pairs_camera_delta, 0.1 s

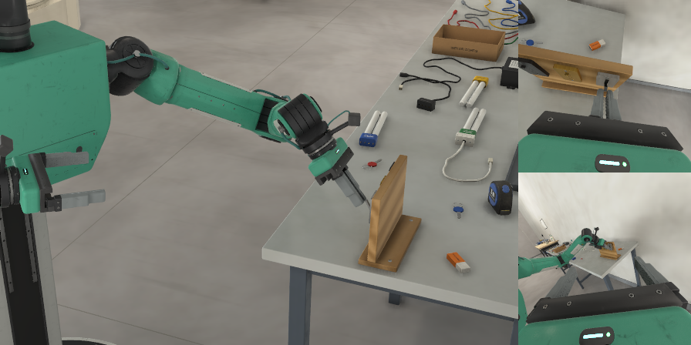R -290 7 1456, 92 -11 38, 38 54 -75, 110. L 202 53 1743, 58 80 13, -39 41 -83, 6. Base. Camera 1825, 1 -89 -46

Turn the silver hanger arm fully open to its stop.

R: position x=+0 y=+0 z=+0 rotation rx=+0.0 ry=+0.0 rz=-0.1 | L: position x=-7 y=+7 z=+7 rotation rx=+0.2 ry=-0.3 rz=+0.1 | base forward=+0 left=+0 turn_left=+0.0
